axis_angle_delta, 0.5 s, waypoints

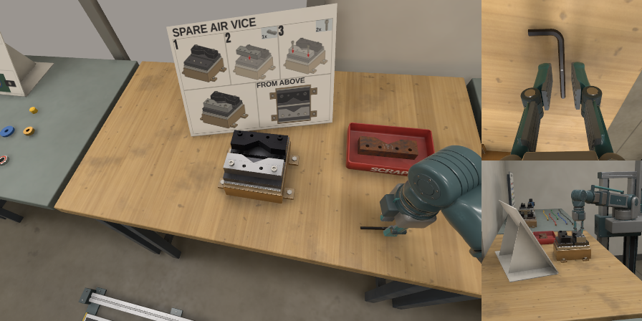R 412 -424 34, 1 -1 -100, -18 98 -1, 21. Base. Camera 610 -182 638, 23 -48 -84, -96 -24 -12

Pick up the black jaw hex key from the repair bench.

position: 0.2 0.0 -2.0; rotation: 0.85 0.50 -0.19 0.7
base: 0.0 0.0 0.0
